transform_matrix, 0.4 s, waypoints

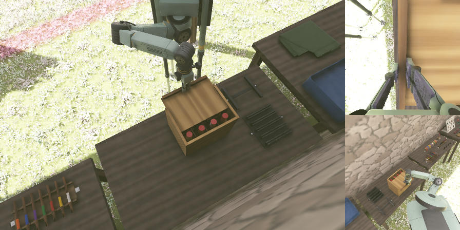R 587 64 1014, 0 0 -100, 83 56 0, 16. Base. Camera 1102 114 1860, -38 -10 -92, -12 99 -6
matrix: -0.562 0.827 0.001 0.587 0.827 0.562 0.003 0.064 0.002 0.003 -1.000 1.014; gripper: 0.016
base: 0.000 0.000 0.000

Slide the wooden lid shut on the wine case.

matrix: -0.562 0.827 0.013 0.627 0.827 0.562 0.009 0.091 0.000 0.016 -1.000 1.014; gripper: 0.000
